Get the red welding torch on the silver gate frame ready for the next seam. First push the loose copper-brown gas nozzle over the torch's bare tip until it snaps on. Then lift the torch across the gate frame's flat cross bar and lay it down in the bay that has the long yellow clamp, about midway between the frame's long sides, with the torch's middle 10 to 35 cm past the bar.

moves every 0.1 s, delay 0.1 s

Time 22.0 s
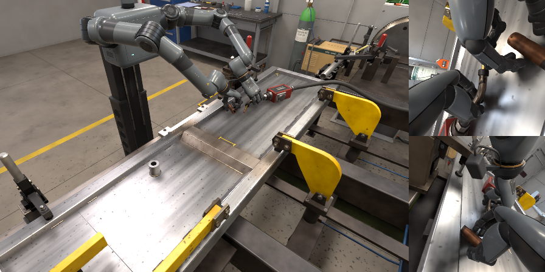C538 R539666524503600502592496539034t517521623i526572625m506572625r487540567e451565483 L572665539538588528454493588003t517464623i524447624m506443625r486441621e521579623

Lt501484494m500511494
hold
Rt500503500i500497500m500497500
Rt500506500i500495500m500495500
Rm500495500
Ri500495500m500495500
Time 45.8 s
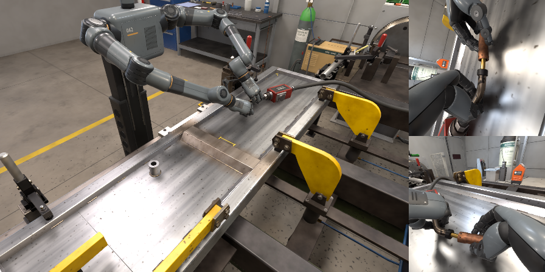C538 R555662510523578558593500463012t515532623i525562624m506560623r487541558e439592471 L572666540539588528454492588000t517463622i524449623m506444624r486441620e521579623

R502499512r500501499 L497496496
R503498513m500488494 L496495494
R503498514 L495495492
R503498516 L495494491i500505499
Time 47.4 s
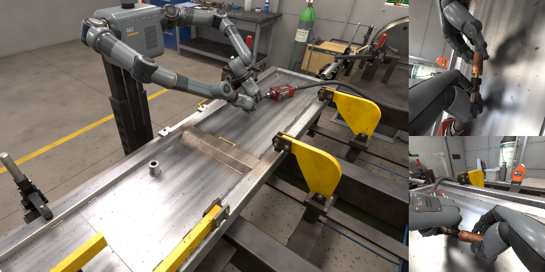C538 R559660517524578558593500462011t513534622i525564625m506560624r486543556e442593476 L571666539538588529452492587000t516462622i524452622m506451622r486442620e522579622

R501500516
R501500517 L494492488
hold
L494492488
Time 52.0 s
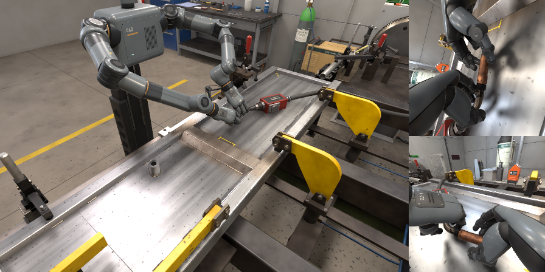C538 R534660489523578559593500464040t516520623i526576625m506577624r487542561e419588452 L547664510539588527453493588038t517481623i526426624m506428623r485426621e524587601

Rt501499501i500499500m500498501r500499505 Lt500499501i500499501m500498501
Li500504501
Rr500499502
L500500500t500499500i500502500
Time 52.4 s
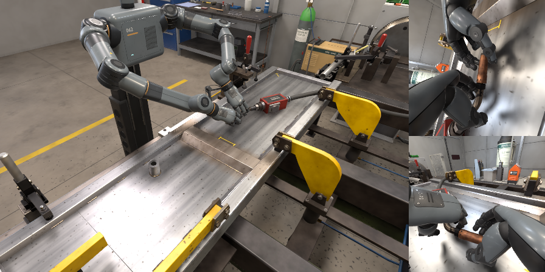C538 R534661489523578559593500464040t517519624i526575625m506575625r487541566e419588452 L547664510539588528453493588039t517481624i526425625m506426624r485425621e524587601

Li500501500
hold
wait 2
L500495500
L501489500
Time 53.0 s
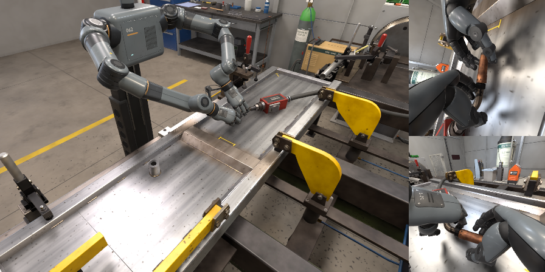C538 R534661489523578559593500464040t517519624i526575625m506575625r487540567e419588452 L547663510538588528453493588038t517480624i526426625m506426624r485425621e524587601

L503479501
L504470503
L505462503
R500498501 L507458505
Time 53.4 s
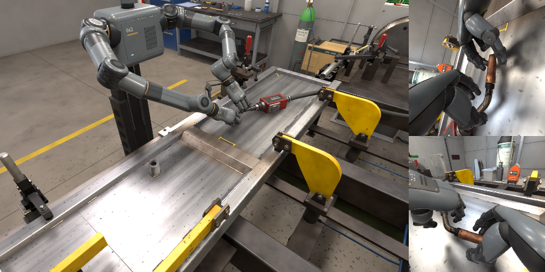C538 R534660489523578559593500464040t517519624i526575625m506575625r487540567e419588452 L548654511539588528453493588038t517480624i526426625m506426624r485425621e525581604

R500495500499501501500 L513458510499499498500
R499490499499502501500 L520461516498497497500
R499483498498504501500 L527468524497496495500
R499478498497506502500e496490495 L532473530495495494500
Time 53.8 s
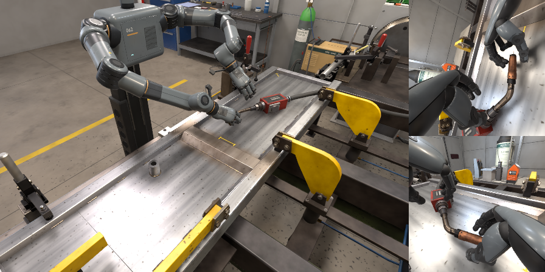C538 R534658488523579557592500462040t517519624i526575625m506575625r487540567e418586451 L555636516541587527451497587038t517480624i526426625m506426624r485425621e525572613

R502478503496509504500e499487497 L532476534495494493500
R505481508494511505500e505492501 L532476536495494492500
R510488516493512506500 L529476537495495492500
R514494521493514506500 L527475537496495493500
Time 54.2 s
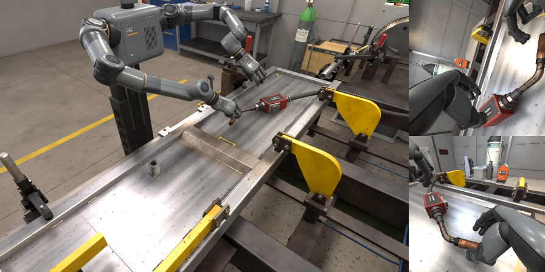C538 R536649491526585546585503447040t517519624i526575625m506575625r487540567e420583451 L570624532549584523444511582038t517480624i526426625m506426624r485425621e520565627

R516498525493515506500 L525473538496495493500
R517501526492515507500 L522473540496495492500
R517501526492515507500 L519472541496495492500
R517501527492515506500e537498536 L517472541496495492500
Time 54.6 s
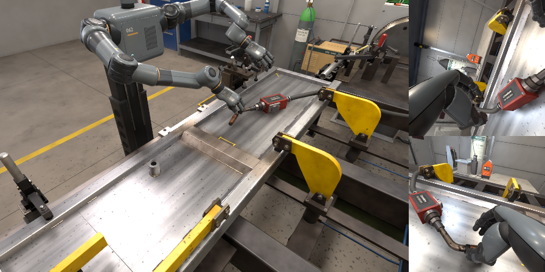C538 R542649500526591533573504431040t517519624i526575625m506575625r487540567e433585462 L579614547556580522440521578038t517480624i526426625m506426624r485425621e512557639

R517502526492516506500e536497541 L514471541497496492500
R517501525492515506500 L511471541497496493500
R514501522493513506500 L508470542497496493500
R511501518494510504500 L505471541497496493500
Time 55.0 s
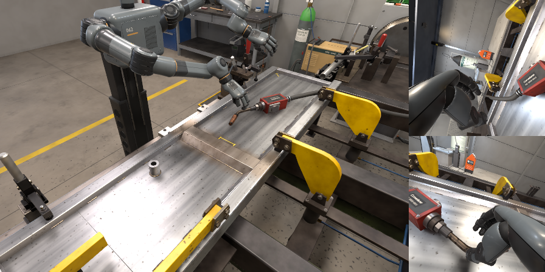C538 R549650511522596516553502415040t517519624i526575625m506575625r487540567e447584480 L586600567564574522438533572038t517480624i526426625m506426624r485425621e499547649

R507501512496507503500 L502474536498496493500
R504500507498504502500 L500480528498497494500
L500486518
L500491510500499498500
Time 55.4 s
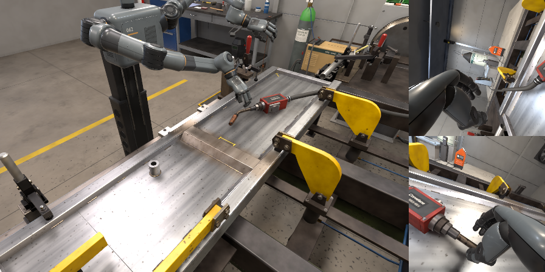C538 R551650515520597511547500412040t517519624i526575625m506575625r487540567e451585488 L586591580569569522439540568038t517480624i526426625m506426624r485425621e488540654

L501496505
hold
hold
hold
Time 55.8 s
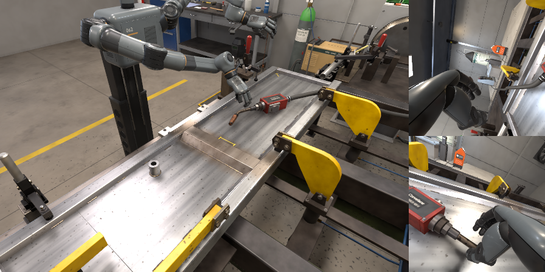C538 R552651514520597511547500412040t517519624i526575625m506575625r487540567e451585488 L587590581570568523439540568038t517480624i526426625m506426624r485425621e487540655

L499499500
hold
hold
R501500499 L499500500
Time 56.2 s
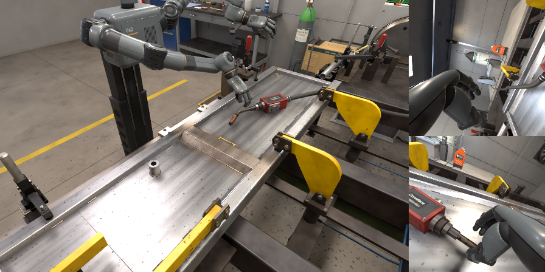C538 R551651514520597511547500412040t517519624i526575625m506575625r487540567e451585488 L586589581570568523439540568038t517480624i526426625m506426624r485425621e487540655

hold
hold
hold
R500503500500501499500
R501508499
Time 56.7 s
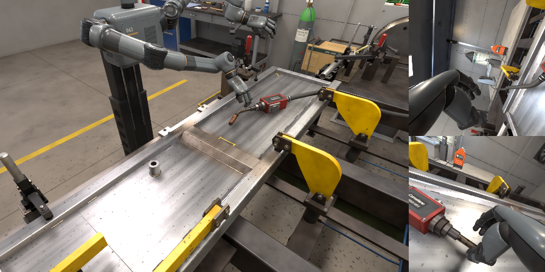C538 R552651514520597511547500412040t517519624i526575625m506575625r487540567e451585489 L586590581570568523439540568038t517480624i526426625m506426624r485425621e487539655

R503514498500501499500
R504518497500502499500e501507510
R503519498e502503510
R502517499500501499500e503500509
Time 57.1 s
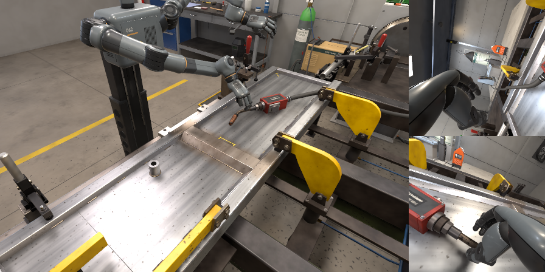C538 R553657513521597511545500411040t517519624i526575625m506575625r487540567e451588492 L586589581570568523439540568038t517480624i526426625m506426624r485425621e487539655

R501515500e501502507
R500513499
R500511499
R500509500
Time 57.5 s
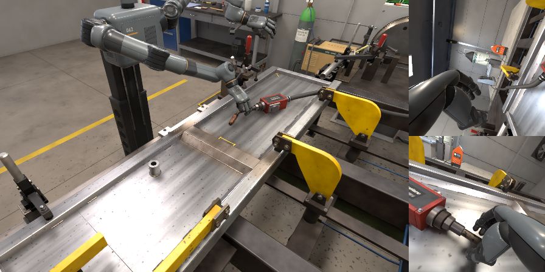C538 R554664513522597510545500410040t517519624i526575625m506575625r487540567e452590495 L586590581570568523439540568038t517480624i526426625m506426624r485425621e487539655

hold
L500500500
hold
hold
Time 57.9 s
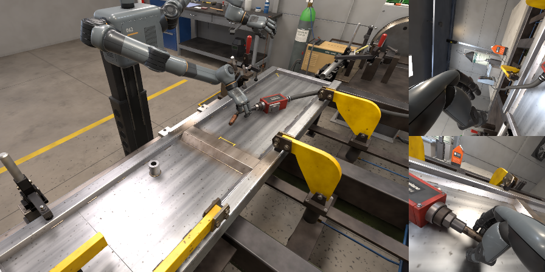C538 R554665513522597510544499410040t517519624i526575625m506575625r487540567e452591496 L586590581570568523439540568038t517480624i526426625m506426624r485425621e487539655

Rt500505500i500495500m500495500
hold
Rt500505500i500495500m500495500
Rt500505500i500495500m500495500
Rt500505500i500495500m500495500
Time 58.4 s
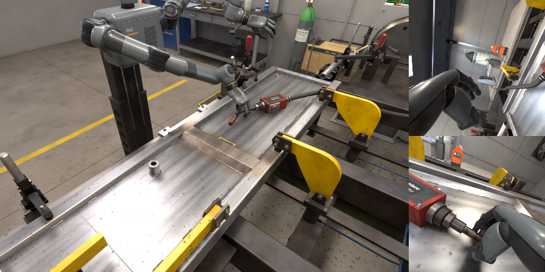C538 R554665513522597510544499410026t517525624i525568625m506568625r487540567e452591496 L586590581570568523439540568038t517480624i526426625m506426624r485425621e487539655

Rt500505500i500495500m500495500
Rt500505500i500495500m500495500
Rt500505500i500495500m500495500
Rt500505500i500495500m500495500
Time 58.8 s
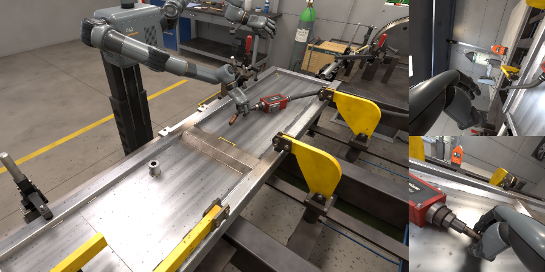C538 R554665513522597510544499410014t517531624i525562625m506562625r487540567e452591496 L586590581570568523439540568038t517480624i526426625m506426624r485425621e487539655

Rt500506500i500495500m500494500
Rt500506500i500495500m500494500
Rt500506500i500499500m500494500
R499500500m500494500
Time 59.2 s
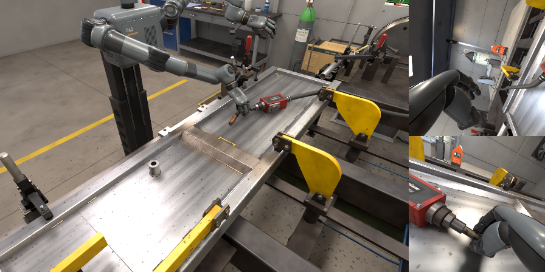C538 R554665513522597510544499410005t517536624i525559625m506556625r487540567e452591496 L586590581570568523439540568038t517480624i526426625m506426624r485425621e487539655

Rt500508497i500495498m500497498
Rt502521491i499486495m500492495r500500498
Rt504532483i498480492m500487491r500500497
R500499499t505533482i498479491m500487492
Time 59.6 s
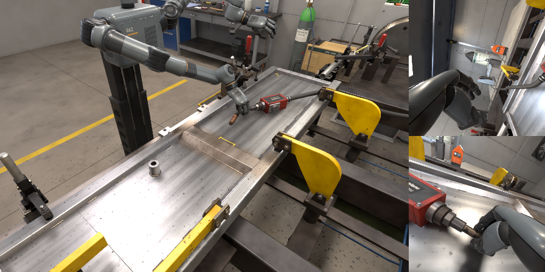C538 R554666513522597510545500410000t517542622i524557624m506549622r487540564e452591496 L587590581570568523438540568038t517480624i526426625m506426624r485425621e487539655

Ri498479491r500500497
Rm500490494r500500497
hold
Rr500500497
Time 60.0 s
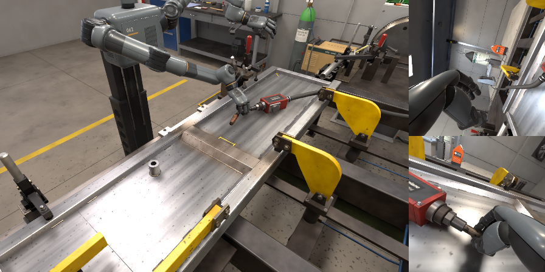C538 R554666513521597510545500411000t517543622i524557624m506549621r487541561e452591497 L587590581570568523438540568038t517480624i526426625m506426624r485425621e487539655

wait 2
Rm500491495r500501497
R499497499
R499493499e500494498 L498494500e500496500
R499485499t504530483i498479490r500501498e500486498 L498486500e500488500
R499476499e500478497 L498478500e500481500
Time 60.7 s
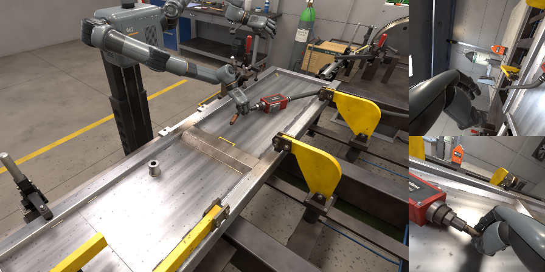C538 R554665513521597510545500411000t517543622i524557624m506549622r486543559e452588497 L587588581570568523439540568038t517480624i526426625m506426624r485425621e486537655

R498469500e500475495 L497473500e499478500
R497464500e500473491 L496472501e499478500
R497467500e499474492 L496476501e500479500
R498471499t505531483m500493495r500499499e499476494 L496478500e500479500
